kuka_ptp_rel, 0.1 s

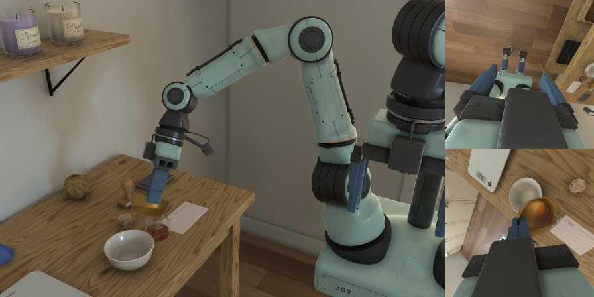R joints 16 -17 -41 112 19 45 -27, 171 -519 948, 49 -2 -87, -65 -67 -35, 5. L joints -53 25 -6 52 -19 110 40, 297 -24 1154, 0 0 -100, 0 -100 0, 94. Torso joints 245. Camera 803 8 1470, -78 -44 -45, -49 87 0

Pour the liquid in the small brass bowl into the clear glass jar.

R: PTP_REL {A1 -0.77, A2 -0.33, A3 -1.32, A4 0.17, A5 1.38, A6 0.13, A7 -1.40}
R: GRIP(0.0)
